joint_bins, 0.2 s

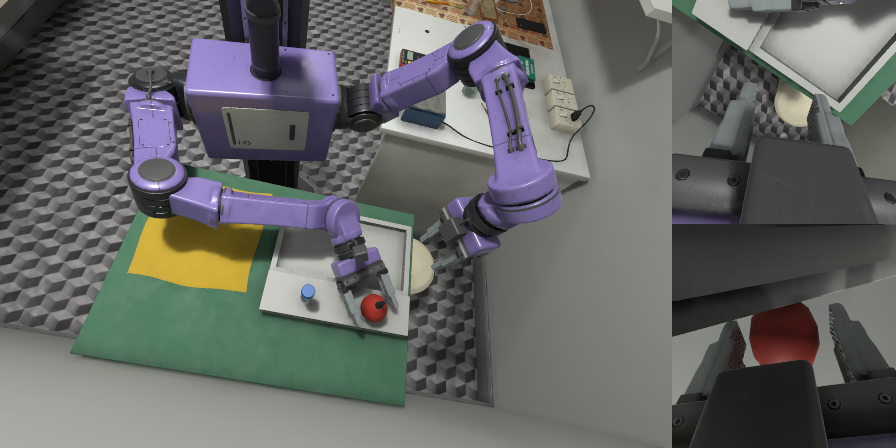R joints 103 -6 83 82 -128 -76 -70, 578 219 66, 88 35 -31, -37 93 -1, 76. L joints 170 36 18 86 4 -105 -35, 487 322 171, 9 -17 -98, -98 -18 -5, 47. Torso joints 527. Base. Camera 652 26 698, -39 18 -90, 8 98 16

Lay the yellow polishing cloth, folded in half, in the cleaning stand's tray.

137 137 135 148 141 113 134 206 130 125 130 133 128 131 130 128 128 128 128 128
